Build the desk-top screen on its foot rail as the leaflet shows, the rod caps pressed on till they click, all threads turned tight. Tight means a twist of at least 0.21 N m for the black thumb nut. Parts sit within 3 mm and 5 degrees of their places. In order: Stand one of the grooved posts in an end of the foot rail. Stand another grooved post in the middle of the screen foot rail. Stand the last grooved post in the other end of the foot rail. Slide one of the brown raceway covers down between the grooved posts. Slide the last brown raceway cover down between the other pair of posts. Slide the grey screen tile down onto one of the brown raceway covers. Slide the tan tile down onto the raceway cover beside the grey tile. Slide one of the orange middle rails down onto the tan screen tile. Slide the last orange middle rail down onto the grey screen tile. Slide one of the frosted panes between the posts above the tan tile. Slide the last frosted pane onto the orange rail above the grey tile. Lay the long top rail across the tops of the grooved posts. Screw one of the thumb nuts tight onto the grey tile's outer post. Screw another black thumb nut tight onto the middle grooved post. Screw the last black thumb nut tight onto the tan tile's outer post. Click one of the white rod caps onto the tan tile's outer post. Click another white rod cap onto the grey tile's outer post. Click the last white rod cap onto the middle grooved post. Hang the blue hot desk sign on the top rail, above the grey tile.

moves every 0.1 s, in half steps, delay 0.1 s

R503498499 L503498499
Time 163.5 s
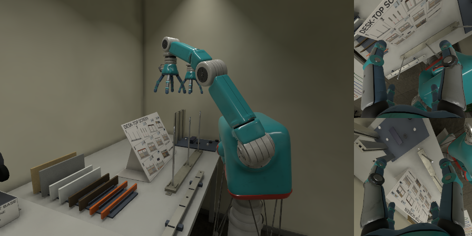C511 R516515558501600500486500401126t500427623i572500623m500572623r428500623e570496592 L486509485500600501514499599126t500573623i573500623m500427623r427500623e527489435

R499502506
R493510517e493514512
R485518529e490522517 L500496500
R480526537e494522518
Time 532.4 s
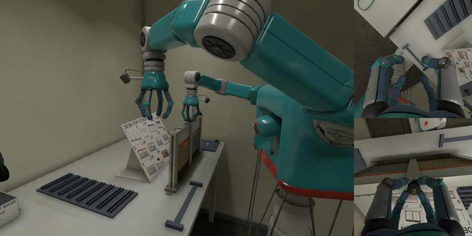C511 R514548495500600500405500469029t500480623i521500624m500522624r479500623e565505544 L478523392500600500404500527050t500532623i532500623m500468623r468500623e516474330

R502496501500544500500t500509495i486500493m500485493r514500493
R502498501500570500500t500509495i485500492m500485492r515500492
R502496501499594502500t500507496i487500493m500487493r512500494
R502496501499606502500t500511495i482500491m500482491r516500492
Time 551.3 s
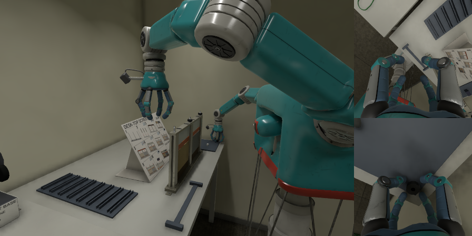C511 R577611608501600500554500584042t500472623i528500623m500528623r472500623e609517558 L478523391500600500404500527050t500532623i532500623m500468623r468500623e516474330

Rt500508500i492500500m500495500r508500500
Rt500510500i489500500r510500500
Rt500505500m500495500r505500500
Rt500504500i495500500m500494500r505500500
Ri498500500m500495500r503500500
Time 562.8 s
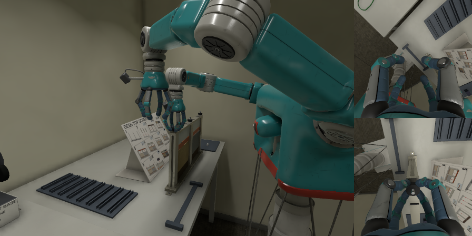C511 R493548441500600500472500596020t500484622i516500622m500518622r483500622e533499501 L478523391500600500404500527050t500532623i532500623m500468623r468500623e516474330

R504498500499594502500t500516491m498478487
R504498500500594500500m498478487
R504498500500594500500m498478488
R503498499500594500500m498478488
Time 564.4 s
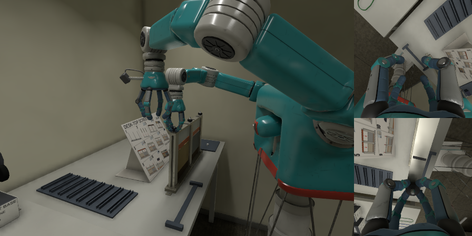C511 R493548442500600500553500415020t500484622i516500622m500517621r483500622e535491501 L478523392500600500404500527050t500532623i532500623m500468623r468500623e516474330

R502496497500594500500m498479488
R502496497498594499500m498479488
R501498498497574501500m498479488
R501498498499536502500m498479488
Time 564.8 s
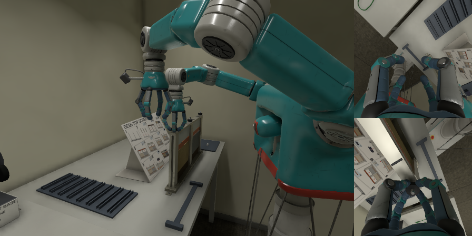C511 R493548442501600500486500401020t500484622i516500622m500517621r483500622e535489500 L478523392500600500404500527050t500532623i532500623m500468623r468500623e516474330

Rm498479488
Rt500514492i476500485m498482491r522500487
Rt500516491i474500483m498480489r524500485
R501498498500496500500t500508496i486500493m499489495r513500494
R501498498500494500500t500500501i499500500m500499500r501500500
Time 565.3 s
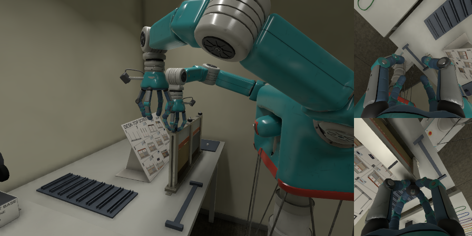C511 R494548442500600500477500403020t500484622i516500622m500517622r483500622e535488500 L478523392500600500404500527050t500532623i532500623m500468623r468500623e516474330

R501498498500488500500t500498500i501500500m500501500r499500500
R501498498500478500500t500498500i502500500m500503500r498500500
R503498499500456500500t500497499i503500499m500504499r497500499
R503498499500424500500t500497500i503500500m500504500r497500500
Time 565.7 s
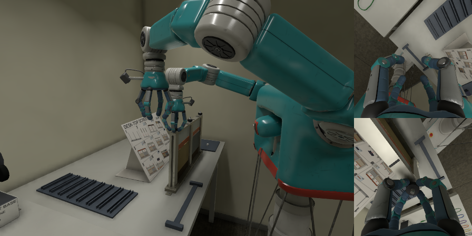C511 R493548441501600500487500401024t500481622i518500622m500519622r481500623e535489500 L478523392500600500404500527050t500532623i532500623m500468623r468500623e516474330

R503496499500404500500t500497500i503500500m500502500r497500500
R501496498502398501500t500499500
R500496500502398501500t500499500i503500500m500501500
R502498501500398500500t500498501i503500501m500502501r498500501
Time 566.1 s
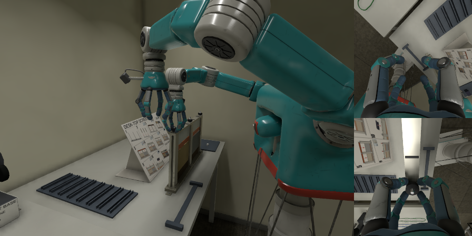C511 R494548441500600500550500414031t500478622i521500622m500522622r477500622e535491500 L478523392500600500404500527050t500532623i532500623m500468623r468500623e516474330

R503498499500396500500i503500501m500503501
R503498499500396500500t500498501
R503496499500398500500i502500500r499500500
R502496501502398501500t500499500r499500500
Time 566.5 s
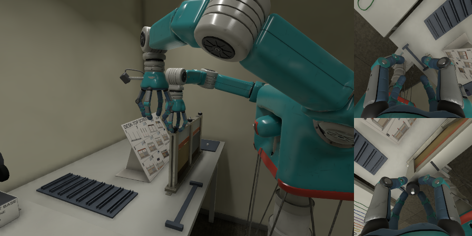C511 R493548441500600500597500475035t500476623i524500623m500524623r476500623e534494501 L478523392500600500404500527050t500532623i532500623m500468623r468500623e516474330

R503498499502396501500i501500500
R503498499500396500500r499500500
R503496499500398500500
R502496501500398500500
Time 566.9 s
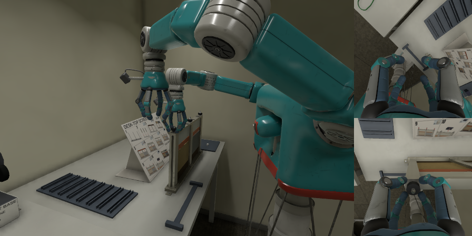C511 R494548441500600500586500550036t500475623i525500623m500524623r475500623e534496501 L478523391500600500404500527050t500532623i532500623m500468623r468500623e516474330

R502498501500398500500
R500498500502398501500
R501496498502396501500
R503496499500396500500
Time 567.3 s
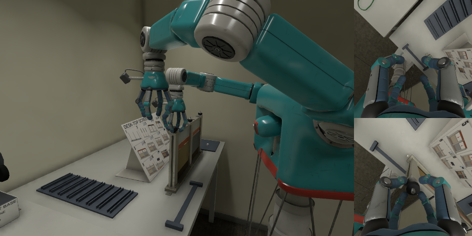C511 R493548441499600500517500599036t500475623i525500623m500524623r475500623e533499502 L478523392500600500404500527050t500532623i532500623m500468623r468500623e516474330

R502496501500398500500
R502498501500398500500
R501498498500398500500
R501496498502396501500
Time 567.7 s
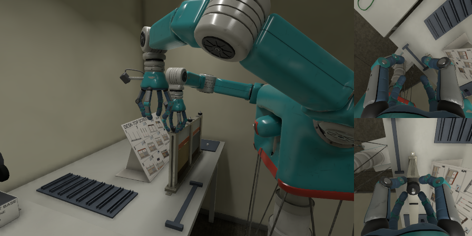C511 R494548441500600499451500587036t500475623i525500623m500524623r475500623e533500502 L478523392500600500404500527050t500532623i532500623m500468623r468500623e516474330

R503496499502396501500
R503498499501398498500
R502498501501398498500
R502496501500396500500
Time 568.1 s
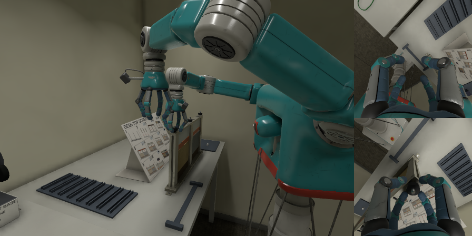C511 R494548441500600500404500527036t500475623i525500623m500524623r475500623e533502502 L478523392500600500404500527050t500532623i532500623m500468623r468500623e516474330

R503496499500396500500
R503496499502398501500
R503498499502420501500
R503498499500462500500
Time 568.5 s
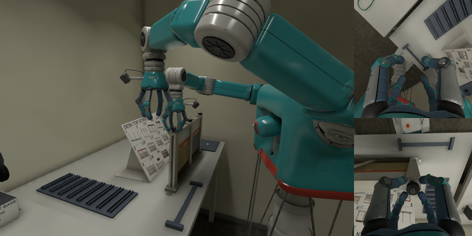C511 R493548441500600500413500451036t500475623i525500623m500524623r475500623e533503502 L478523392500600500404500527050t500532623i532500623m500468623r468500623e516474330

hold
R501496498500500500500
hold
hold
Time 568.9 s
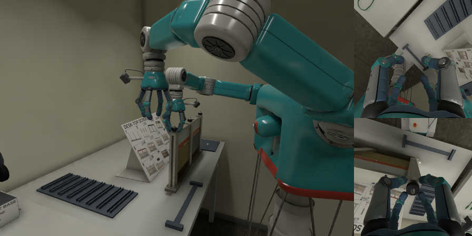C511 R493548441500600500422500437036t500475623i525500623m500524623r475500623e533503501 L478523392500600500404500527050t500532623i532500623m500468623r468500623e516474330

R502498501500504500500t500505500i496500500m500496500r505500500
R502498501500508500500
R502498501500514500500t500505500i495500500r505500500
R503496499500518500500t500505500i495500500m500496500r505500500
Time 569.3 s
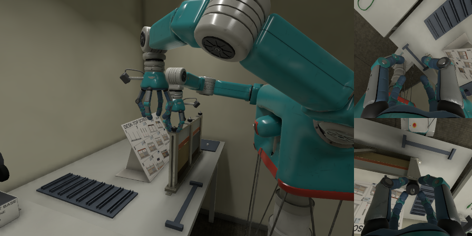C511 R493548441501600500420500439030t500478623i523500623m500522623r477500623e533503501 L478523391500600500404500527050t500532623i532500623m500468623r468500623e516474330

R503496499500530500500i495500500m500496500r505500500
R503498499499544502500
R503498499499570502500t500506497i493500497m500493497r508500496
R503498499500596500500t500511494i486500493m500487493r515500492
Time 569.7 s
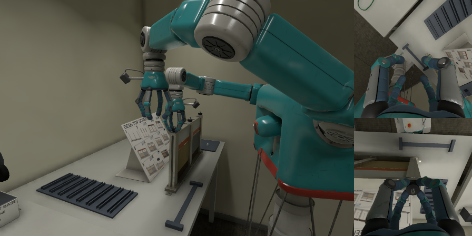C511 R493548441500600500409500459024t500482624i518500623m500519623r481500624e533503502 L478523392500600500404500527050t500532623i532500623m500468623r468500623e516474330

R501498498500606500500i486500492m500486492r516500491
R501496498500608500500i487500493m500487493r514500493
R503496499499608502500t500511494i485500492m500485492r516500491e502488501
R503496499499608502500t500512493i484500491m500483491r518500490
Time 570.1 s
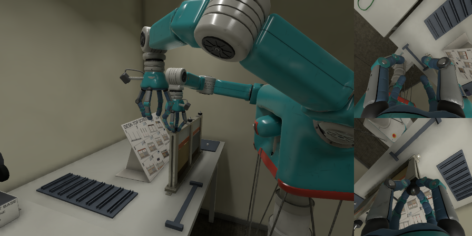C511 R493548441500600500406500534021t500483622i517500622m500518622r483500623e533502501 L478523392500600500404500527050t500532623i532500623m500468623r468500623e516474330

R503496499499608502500i483500491
R503494499498608499500t500512494
R503494499498608499500
R503496499499608502500t500513493i482500490m500481490r519500489
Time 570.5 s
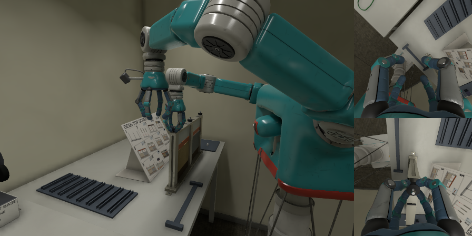C511 R493548441500600500461500592021t500484622i517500622m500518622r483500622e533500502 L478523392500600500404500527050t500532623i532500623m500468623r468500623e516474330

R503496499501608503500t500512494i483500491m500483491r518500490
R503494499500610500500t500513493i482500490m500481490r519500489
R503496499498610499500t500515492i479500488m500479488r521500488
R503496499500608500500t500512494i483500491m500483491r518500491
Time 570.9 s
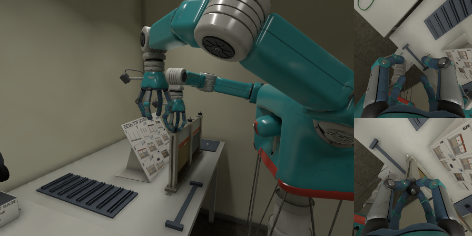C511 R493548441500600500541500591021t500484622i517500622m500518622r483500622e533498502 L478523392500600500404500527050t500532623i532500623m500468623r468500623e516474330

R503494499500608500500
R503496499499608502500t500514493i480500489m500481490r520500489
R503496499499608502500t500516491i478500487m500478487r523500486e502482497
R504496498500608500500t500512494i483500491m500483491r518500490
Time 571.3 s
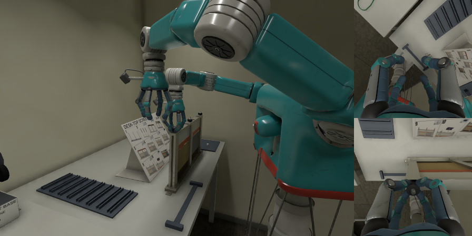C511 R493548442500600500595500532020t500484622i517500622m500517622r483500622e534496501 L478523392500600500404500527050t500532623i532500623m500468623r468500623e516474330

R504496498500608500500t500513493i482500490m500482490r519500489
R504496498500608500500r519500490
R504496498500608500500t500515492i479500488m500480489r521500488
R504496498499608502500t500517490i477500485m500477486r524500485
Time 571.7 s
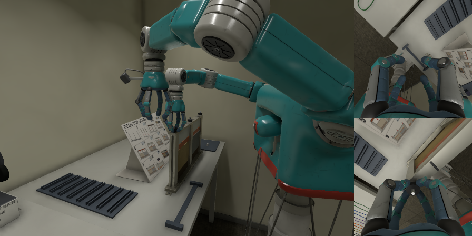C511 R493548442500600501588500453020t500483622i517500622m500517622r483500622e534493501 L478523392500600500404500527050t500532623i532500623m500468623r468500623e516474330

R504496498499608502500t500518489i475500484m500476485r525500484
R504494498498608499500i476500485
R504494498498608499500
R504494498500602500500
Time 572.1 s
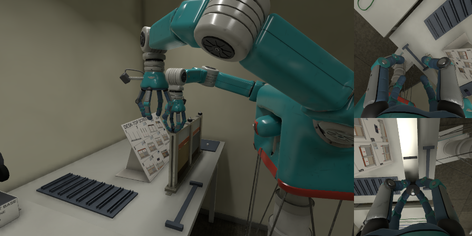C511 R493548442500600500525500403020t500484622i517500622m500517621r483500622e535490501 L478523392500600500404500527050t500532623i532500623m500468623r468500623e516474330

R504494498500564500500
hold
hold
hold
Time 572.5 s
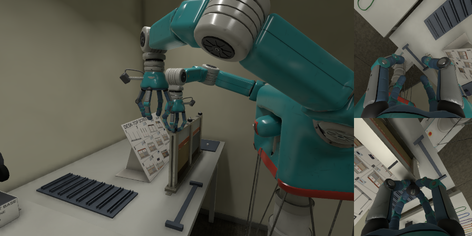C511 R493548442501600500477500403020t500484622i516500622m500517621r483500622e535489500 L478523392500600500404500527050t500532623i532500623m500468623r468500623e516474330

R502494497499496502500t500509496i487500494m500487494r514500494
R502494497499490502500t500501500i499500500m500499500r501500500
R504494498500482500500t500499500i501500500m500501500r499500500
R503496499500470500500t500498500i502500500m500503500r498500500
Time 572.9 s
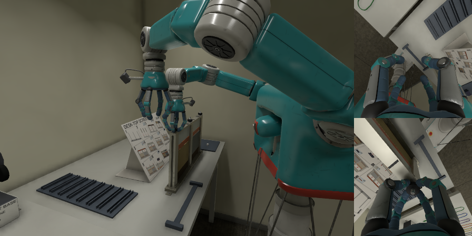C511 R493548442500600500481500402022t500482623i518500622m500518622r482500623e535489500 L478523392500600500404500527050t500532623i532500623m500468623r468500623e516474330

R501498498500440500500t500497499i503500499m500503499r497500499
R501496498500410500500t500495499i505500500m500505500r495500499
R503498499502398501500t500494500i506500501r495500500
R502498501502398501500t500495500m500504501
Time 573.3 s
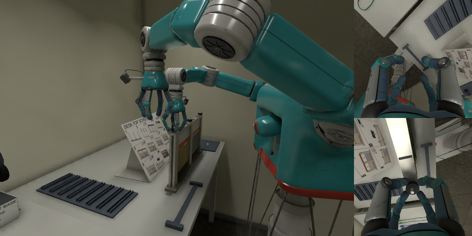C511 R493548441500600500532500405031t500478622i521500622m500522622r478500622e535490500 L478523391500600500404500527050t500532623i532500623m500468623r468500623e516474330

R502498501500398500500t500498501
R502496501500398500500m500502501
R503498499503398499500i501500500
R503496499502396501500
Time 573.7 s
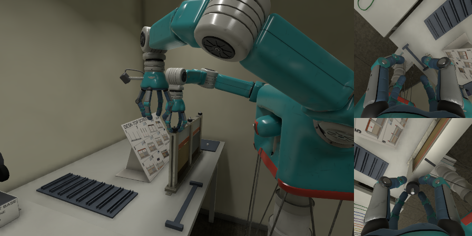C511 R494548442500600500589500455037t500474623i525500623m500525623r475500623e534493501 L478523392500600500404500527050t500532623i532500623m500468623r468500623e516474330

R503496499500396500500
R502498501500398500500
R500498500500398500500
R501496498502398501500
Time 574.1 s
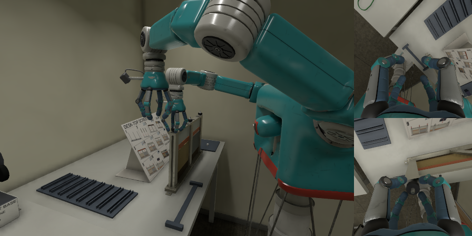C511 R493548442500600500595500531037t500475623i525500623m500525623r475500623e534496501 L478523392500600500404500527050t500532623i532500623m500468623r468500623e516474330

R503496499502398501500
R504498500500396500500
R502498501500396500500
R500496500500398500500
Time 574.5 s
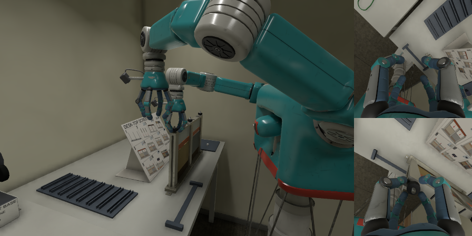C511 R494548441500600500545500589037t500475623i525500623m500525623r475500623e533498502 L478523392500600500404500527050t500532623i532500623m500468623r468500623e516474330

R503496499501398498500
R503498499502398501500
R502498501500398500500
R502496501500396500500
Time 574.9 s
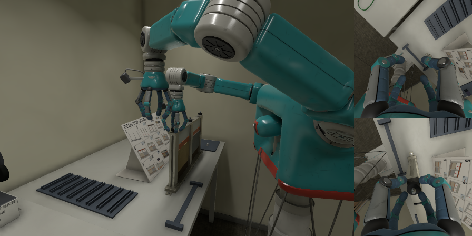C511 R494548441500600500469500595037t500475623i525500623m500525623r475500623e533500502 L478523391500600500404500527050t500532623i532500623m500468623r468500623e516474330

R501496498500396500500
R501496498502398501500
R503498499502398501500
R503498499500396500500
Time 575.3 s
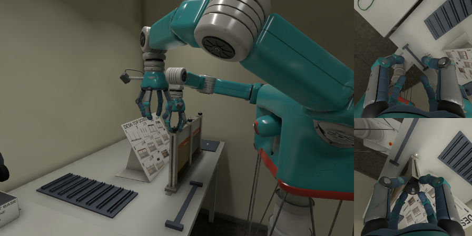C511 R493548441500600500411500546037t500475623i525500623m500525623r475500623e533501502 L478523391500600500404500527050t500532623i532500623m500468623r468500623e516474330

R502498501501396498500
R502496501500398500500
R503496499500398500500
R503496499502404501500
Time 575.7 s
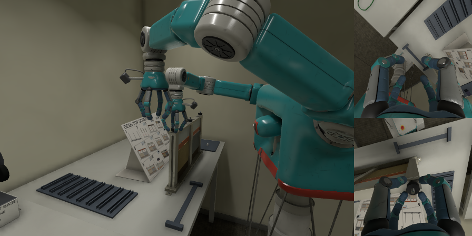C511 R493548441500600499405500470037t500475623i525500623m500525623r475500623e533503502 L478523391500600500404500527050t500532623i532500623m500468623r468500623e516474330

R501498498502440501500
hold
hold
R503496499500500500500
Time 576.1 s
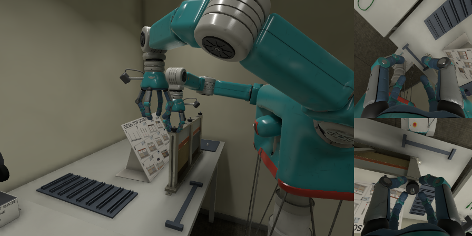C511 R493548441500600500422500438037t500475623i525500623m500525623r475500623e533503501 L478523391500600500404500527050t500532623i532500623m500468623r468500623e516474330

R503496499
Rt500504500i496500500m500496500r503500500
R502498501500504500500t500505500r504500500
R502498501500508500500t500505500i495500500m500496500r504500500
R502496501500514500500t500505500i495500500m500495500r504500500
R503496499500520500500t500504500i495500500r504500500
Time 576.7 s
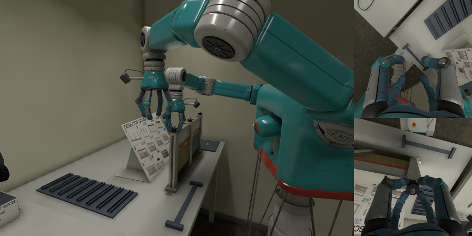C511 R493548441500600500419500441028t500480623i521500623m500521623r479500623e533503501 L478523391500600500404500527050t500532623i532500623m500468623r468500623e516474330

R503496499500530500500t500503500m500496500r504500500
R503498499500544500500t500506497i492500497m500492497r508500497
R501498498500570500500t500513493i483500490m500482490r518500490
R501498498499594502500t500517490i477500485m500476485r523500486
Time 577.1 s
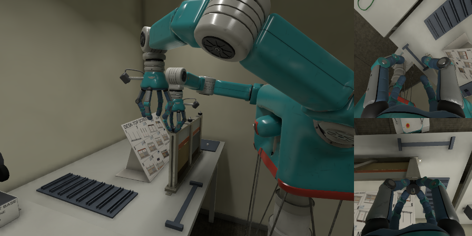C511 R494548441500600500406500467022t500483623i517500623m500518623r482500623e533503501 L478523391500600500404500527050t500532623i532500623m500468623r468500623e516474330

R503496499499606502500t500515491i479500487m500478487r521500487
R503496499500608500500t500517490i477500486m500476486r524500486
R503496499500608500500t500517490i476500485m500475484r524500485
R503494499499608502500r525500485e503484502
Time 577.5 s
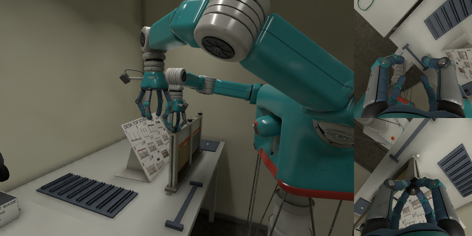C511 R493548441500600500410500544020t500484622i516500622m500517622r483500622e533502501 L478523391500600500404500527050t500532623i532500623m500468623r468500623e516474330

R503494499499608502500
R503494499499608502500
R503496499499608502500
R503496499498608499500
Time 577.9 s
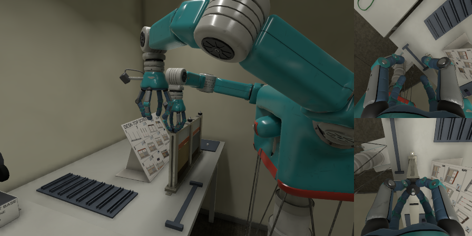C511 R493548441499600500471500596020t500484622i516500622m500517622r483500622e533499502 L478523392500600500404500527050t500532623i532500623m500468623r468500623e516474330

R503494499498608499500
R503494499500608500500
R504496500499608502500
R504496500499608502500
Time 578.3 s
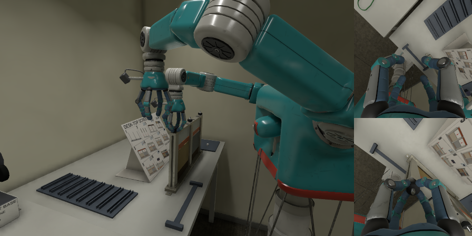C511 R493548441500600500550500587020t500484622i516500622m500517622r483500622e533498501 L478523392500600500404500527050t500532623i532500623m500468623r468500623e516474330

R503496499500608500500
R504496498500608500500
R504494498500608500500
R504496498500608500500
